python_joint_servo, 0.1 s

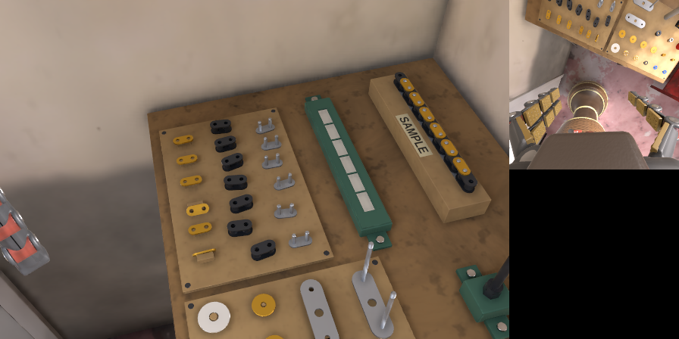R joints 13 9 21 113 0 37 -13, 487 -106 989, 0 0 -100, 0 -100 0, 132. Torso joints 246. Base. Camera 511 -414 1281, 37 53 -76, 78 -63 -6
arm.servo_j([0.231, 0.151, 0.372, 1.965, 0.000, 0.652, -0.231])
arm.gripper.move(0.132)
torso.move(0.246)
base.move(0.000, 0.000, 0.000)

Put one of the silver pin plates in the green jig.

base.move(0.038, -0.001, -0.001)
